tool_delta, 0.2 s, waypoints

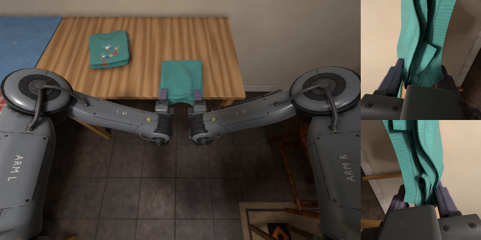R 75 547 363, -3 21 98, 0 -98 21, 48. L -71 547 363, 3 21 98, 0 98 -21, 60. Base. Head 0 66. Camera 540, 0 91 41, 100 0 0

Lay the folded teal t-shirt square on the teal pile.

R500498498500500500499 L500501498500500500490
